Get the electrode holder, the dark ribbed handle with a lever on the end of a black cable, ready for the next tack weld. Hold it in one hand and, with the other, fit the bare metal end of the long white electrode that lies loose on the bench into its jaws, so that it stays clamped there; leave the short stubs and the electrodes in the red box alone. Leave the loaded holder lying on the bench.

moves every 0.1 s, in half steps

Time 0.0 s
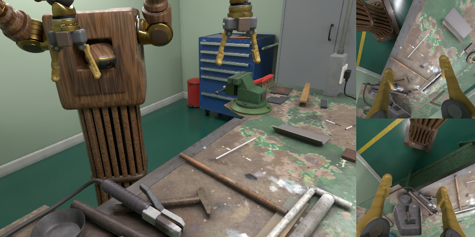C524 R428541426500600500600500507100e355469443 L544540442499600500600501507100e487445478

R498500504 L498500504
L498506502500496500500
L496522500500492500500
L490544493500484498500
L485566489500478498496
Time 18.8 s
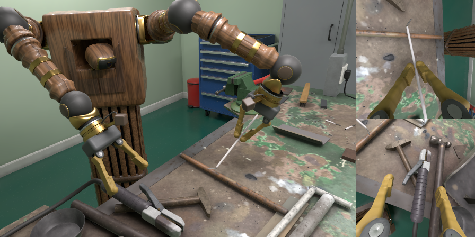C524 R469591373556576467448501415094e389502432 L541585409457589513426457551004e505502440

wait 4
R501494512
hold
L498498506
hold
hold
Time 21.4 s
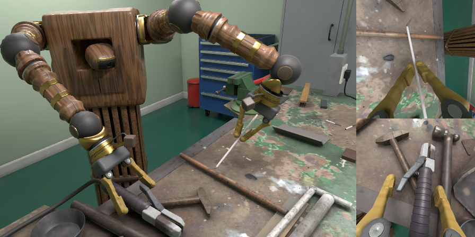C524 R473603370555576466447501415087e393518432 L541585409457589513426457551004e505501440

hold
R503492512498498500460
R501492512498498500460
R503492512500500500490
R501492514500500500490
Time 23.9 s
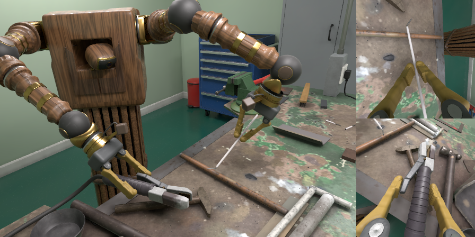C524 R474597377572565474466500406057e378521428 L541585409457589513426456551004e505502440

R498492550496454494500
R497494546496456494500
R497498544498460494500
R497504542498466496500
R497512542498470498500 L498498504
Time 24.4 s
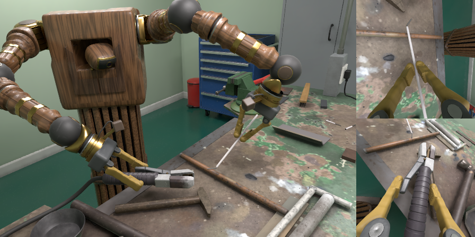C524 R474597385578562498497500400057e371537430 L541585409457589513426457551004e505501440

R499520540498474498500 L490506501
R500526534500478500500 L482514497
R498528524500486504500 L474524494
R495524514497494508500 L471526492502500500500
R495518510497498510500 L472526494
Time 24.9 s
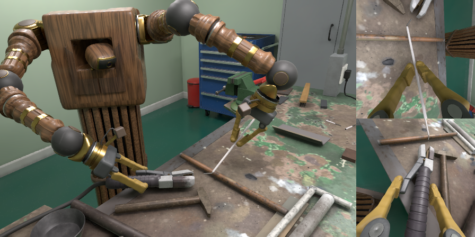C524 R474604390577563509511500401057e374543432 L537589407457589513426456551004e504503439

R495514508497500510500 L476522496
L484514499
hold
R497498508 L496500504
hold
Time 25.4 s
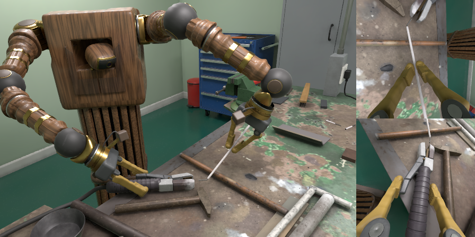C524 R473606390575566508511500401057e375543432 L535592406457589514426456550004e502505439

hold
hold
hold
L495502510496498500500
L489506513
L485508515494496500500
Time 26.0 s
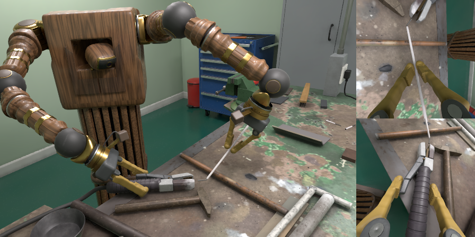C524 R474606390575566508511500401057e376543432 L534593407457589512425457550004e502504438

L483508513494496502500
L483504509
L481502507
L480500503
L480500503
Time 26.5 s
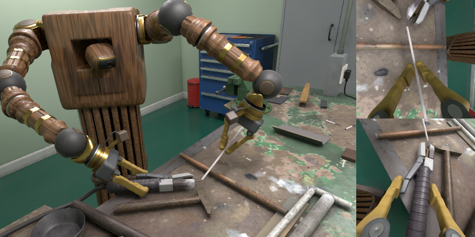C524 R474607390575566508511500401057e376543432 L530594408456589510425457550004e499503438

L482498501
L484498501
L484498499
L486500499
L490496495500496506500
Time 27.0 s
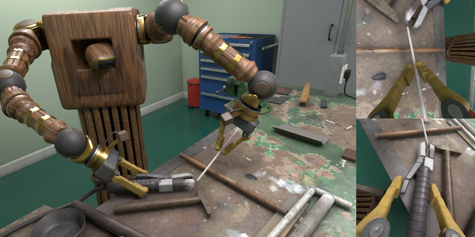C524 R473607390575566508511500401057e376543432 L527594407456589510425457550004e497502438

L495492492501490512500
L497486486501484518500
L497482482502480524500
L497480480502476526500
L496480478502472526500
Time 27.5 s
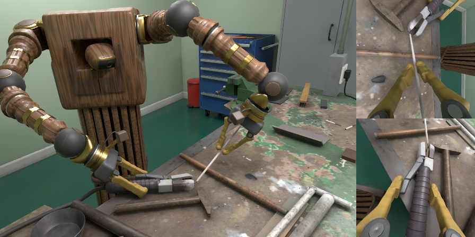C524 R473607389574566507510500400057e375543432 L527591403443582505426446540004e504504439

L498484476502470522500
L496486476503470520500e543548509
L498488478503474518500e535552509
L495490482501478514500
L495494490499486510500
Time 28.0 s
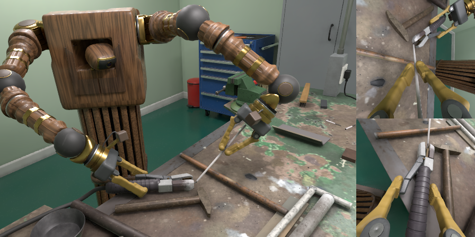C524 R473607389574566507510500401057e375543432 L527588397433574494428436525004e511507441

L496498498500492504500
L496500504
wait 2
L490506503
L484510501
L480514501
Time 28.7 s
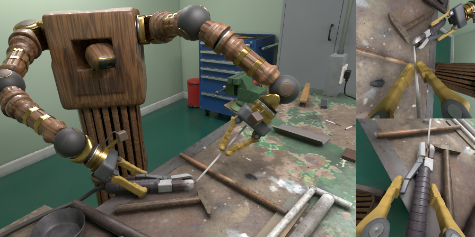C524 R473607389574566507510500400057e375543432 L527588397432573493428435523004e511507441

L474518498
L472522498
L470522498
L474518498
hold
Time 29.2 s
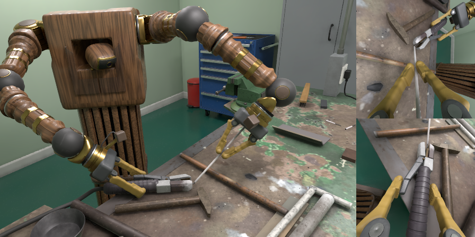C524 R472606389574567507509499400057e374542432 L525590396432573493427435523004e510507441

hold
L482514501
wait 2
L486512503
R511496515500494502510 L488508503
R511496515500494502505 L492506503
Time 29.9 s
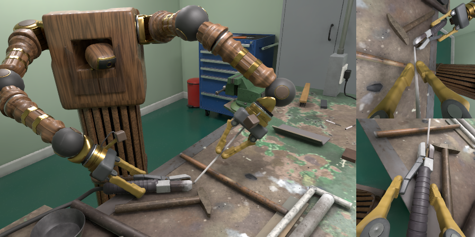C524 R472606389574567507510500400069e375542432 L525590396432573491427435523004e510507441

L496504506
R503498512
R503498510500498500500
hold
R503498510500498500493
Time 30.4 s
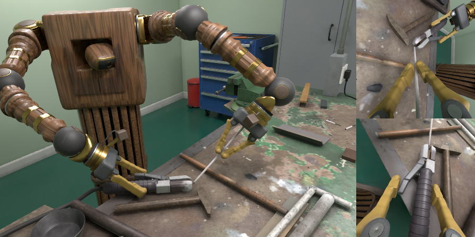C524 R473606389574567508511499401067e375542432 L525589396432573492427435523004e510507441

R503498510500498500504
hold
R503498510500500500504
hold
hold
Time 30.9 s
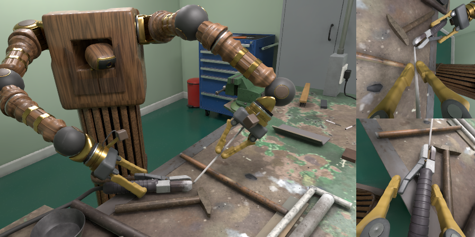C524 R473606390574567507511499401066e375542432 L525589396432573492427435523004e510507441

hold
L499502508
L503500508
L507498511
L509494511
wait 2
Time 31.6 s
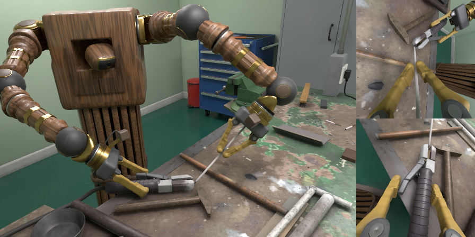C524 R474606390574567508511500401066e376542432 L526589396433573492427435523004e510506441

hold
L500498506500500502540
L499498508500500502540
L507492515500502502540
L518480523500502500540
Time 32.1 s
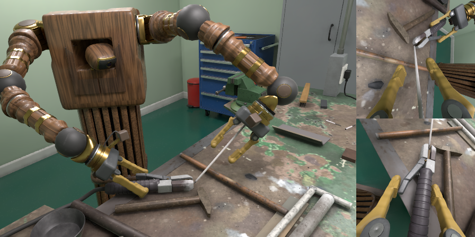C524 R473607390574567508511500401066e376542432 L527589397432573493428435523058e511507441

L530472532500500500530
R496494506500500502490 L535470541500500500516
L538472551
R496492506 L542474561500500500503e524510508
R498480506500502496500 L538476559e522510508
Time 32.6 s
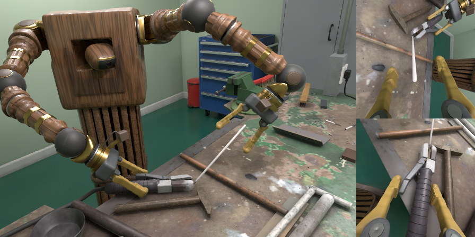C524 R473607390574567509512500401064e376542432 L534583405432573492428435523085e515502444

R500464504501504492500 L530480552
R500448502501504488491 L518486533
R500440498499506484500
R499444492499508486500
R499454486499514486500
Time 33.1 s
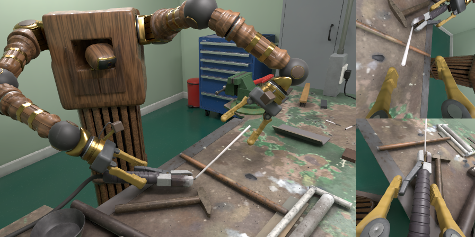C524 R474598388580560506507500400061e371541431 L538581411432573492428435523085e516500445

R499466480501522492500
R500476478500530496505
R498482472500536500500
R496486466500540502500
R499488464500542502500 L498498506
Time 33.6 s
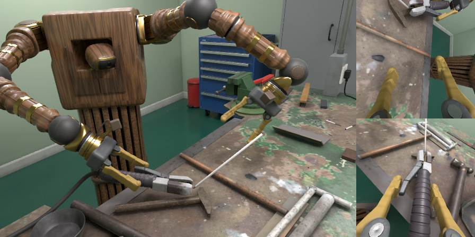C524 R474595381580559487483502401061e369535429 L538581411432573493428435523085e516500445

R500488466500542502500e546456495
R502488474500540500500
R502490478500538502500
R501498480502532506500
R501506482503526510500
